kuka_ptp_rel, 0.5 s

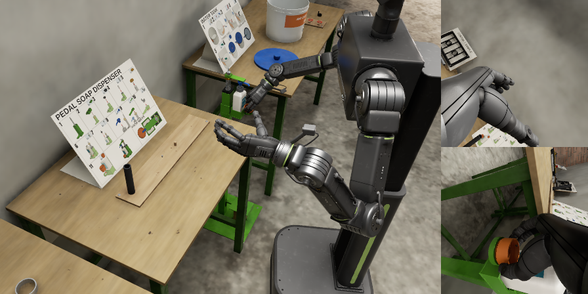R joints -17 44 0 80 98 -39 -122, 403 -411 819, 51 -17 -84, 34 94 1, 37, tips 13 14 104, 20 64 105, 5 63 105, -8 36 47, -18 35 43. L joints -2 31 47 130 85 -53 69, 429 366 1350, 55 -82 16, -83 -56 -6, 81, tips 13 10 103, 18 -89 104, 3 -89 105, -11 -90 102, -24 -88 86. Torso joints 869. Base. Camera 409 1116 1934, 6 -74 -67, -99 -10 3

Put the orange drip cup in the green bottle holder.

R: PTP_REL {A1 0.05, A2 -0.10, A3 0.10, A4 -0.29, A5 0.17, A6 -0.16, A7 -0.38}
R: GRIP(21.4)
